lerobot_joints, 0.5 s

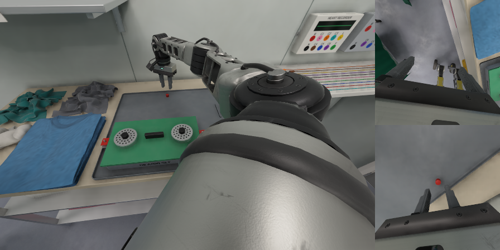R joints 74 53 -68 35 -103 87 -117, 499 -568 74, 0 0 -100, 99 11 0, 35. L joints 105 46 -90 85 -80 101 -140, 492 254 256, 0 0 -100, 0 -100 0, 110. Torso joints 414. Base. Head -60 48. Camera 79 -68 466, 34 -58 -74, -87 -50 0
{"right_j1.pos": 73.7, "right_j2.pos": 53.4, "right_j3.pos": -67.6, "right_j4.pos": 34.7, "right_j5.pos": -102.9, "right_j6.pos": 87.4, "right_j7.pos": -116.7, "right_grip.pos": 32, "left_j1.pos": 104.9, "left_j2.pos": 45.8, "left_j3.pos": -90.2, "left_j4.pos": 85.3, "left_j5.pos": -80.4, "left_j6.pos": 101.2, "left_j7.pos": -139.6, "left_grip.pos": 100, "t1.pos": 414.4, "forward.pos": 0.0, "left.pos": 0.0, "turn_left.pos": 0.0, "pan.pos": -60.0, "tilt.pos": 47.9}

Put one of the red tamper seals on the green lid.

{"right_j1.pos": 72.4, "right_j2.pos": 52.5, "right_j3.pos": -67.7, "right_j4.pos": 33.3, "right_j5.pos": -102.7, "right_j6.pos": 85.5, "right_j7.pos": -117.2, "right_grip.pos": 32, "left_j1.pos": 104.9, "left_j2.pos": 45.8, "left_j3.pos": -90.2, "left_j4.pos": 85.3, "left_j5.pos": -80.4, "left_j6.pos": 101.3, "left_j7.pos": -139.6, "left_grip.pos": 100, "t1.pos": 414.4, "forward.pos": 0.0, "left.pos": 0.0, "turn_left.pos": 0.0, "pan.pos": -60.0, "tilt.pos": 47.9}
